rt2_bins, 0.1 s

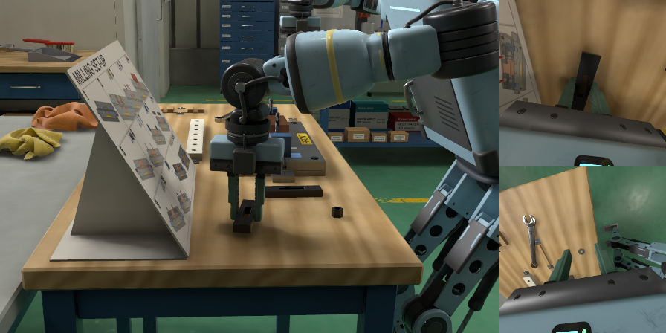R 301 -413 165, 0 0 -100, -100 7 0, 44. L 560 417 23, 0 0 -100, -96 26 0, 27. Base. Camera 678 1296 375, -13 -95 -30, -99 13 2

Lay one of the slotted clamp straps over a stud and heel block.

0 128 128 128 128 128 128 154 125 117 135 128 128 130 252 128 128 128
